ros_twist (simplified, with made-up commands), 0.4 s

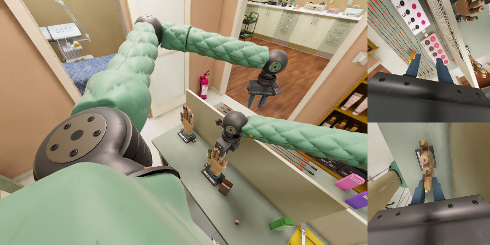R 487 254 1073, 0 0 -100, 100 0 0, 18. L 713 301 1223, 0 0 -100, -71 71 0, 38. Base. Head 53 46. Camera 114 71 1676, 41 55 -73, 80 -60 0

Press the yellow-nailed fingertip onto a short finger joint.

right_twist: {linear: {x: 0.000, y: 0.000, z: -0.023}, angular: {x: 0.00, y: 0.00, z: -0.02}}
right_gripper: {position: 0.000}
left_twist: {linear: {x: 0.000, y: 0.000, z: 0.000}, angular: {x: 0.00, y: 0.00, z: 0.00}}
left_gripper: {position: 0.038}
cmd_vel: {linear: {x: 0.000, y: 0.000}, angular: {z: 0.000}}
head: {pan: 0.00, tilt: 0.00}
